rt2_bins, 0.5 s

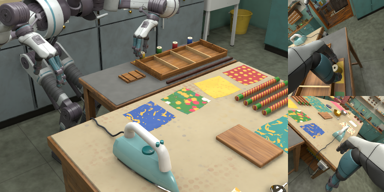R 603 -574 188, 0 0 -100, 100 0 0, 119, tips 21 -14 152, 30 130 154, 6 130 155. L 561 61 54, 0 -2 -100, -9 100 -2, 41, tips 21 -27 153, 30 -89 155, 6 -89 155. Base. Camera 1597 -1317 808, -51 69 -51, 80 60 0

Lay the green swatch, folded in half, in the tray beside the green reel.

0 128 128 128 128 128 128 0 128 128 128 128 128 128 128 128 128 129 128 141 128 128 127 164 128 128 128 128 128 128 128 128 128 128 128 128
